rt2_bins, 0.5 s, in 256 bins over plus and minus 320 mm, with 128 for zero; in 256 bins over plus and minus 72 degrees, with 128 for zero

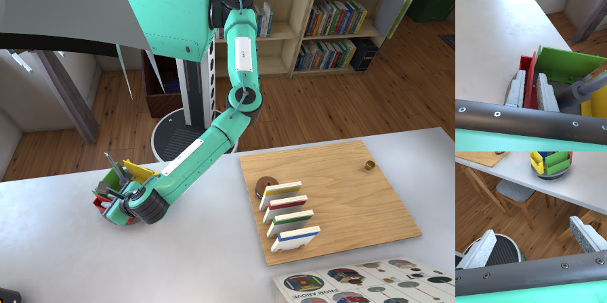R 383 -367 257, 34 79 -51, 91 -41 -4, 110. L 758 37 112, -12 -80 -59, -99 15 0, 18. Base. Camera 981 427 790, -58 -12 -80, -25 97 3

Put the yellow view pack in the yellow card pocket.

0 128 128 128 128 128 128 0 129 133 135 128 128 128 213 128 128 128
